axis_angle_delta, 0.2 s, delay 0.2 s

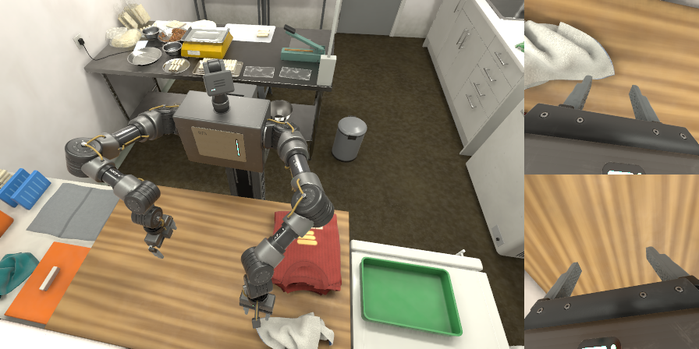R 509 -117 168, 0 0 -100, -100 -1 0, 110. L 666 277 98, 23 0 -97, -3 -100 0, 64. Base. Camera 835 368 1143, -58 -16 -79, -23 97 -3

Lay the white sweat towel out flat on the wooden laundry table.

right position: 0.0 0.0 0.0
left position: 1.3 0.0 -3.1; rotation: 0.05 0.33 -0.94 14.0
base: 0.0 0.0 0.0
